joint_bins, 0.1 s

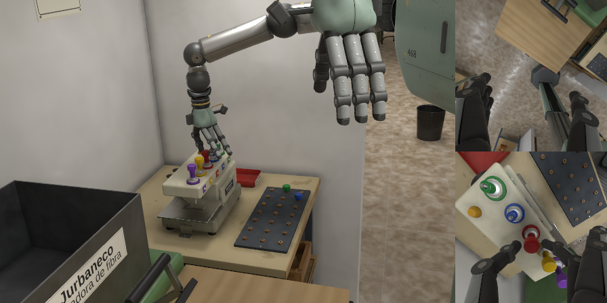R joints 81 54 -100 54 -73 7 -29, 561 -539 236, -2 2 -100, -50 87 2, 33, tips 0 -26 145, 23 97 134, 0 25 146, -23 102 129. L joints -17 140 38 113 -78 47 -128, 443 300 624, 0 0 -100, 0 -100 0, 126, tips 0 76 145, 23 -74 147, 0 -74 147, -23 -74 147. Torso joints 924. Base. Camera 678 895 803, -12 -92 -37, -99 16 -7

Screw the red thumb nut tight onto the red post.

136 127 113 130 133 135 92 67 128 128 128 128 128 128 128 128 128 128 128 128 128 128 128 128 128 128 128 255 128 128 128 128 128 128 128 128 128 128 128 128 127 128 128 128
